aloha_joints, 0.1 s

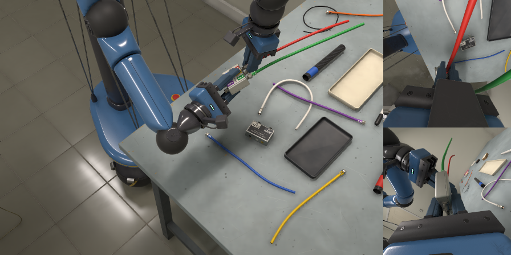R joints 19 29 40 94 -104 120, 572 -160 221, 13 98 15, 66 2 -75, 24. L joints -31 45 59 4 -107 92, 574 -102 222, -8 -3 -100, 86 -51 -6, 10. Torso joints 775. Base. Camera 876 -720 932, -35 44 -83, 79 61 -1
[-0.545, 0.777, 1.030, 0.074, -1.862, 1.606, 0.11, 0.339, 0.498, 0.706, 1.638, -1.814, 2.086, 0.26, 0.775, 0.000, 0.000, 0.000]

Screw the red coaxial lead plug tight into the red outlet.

[-0.539, 0.606, 1.329, 0.084, -1.765, 1.477, 0.00, 0.340, 0.496, 0.709, 1.643, -1.813, 2.086, 0.01, 0.775, 0.000, 0.000, 0.000]
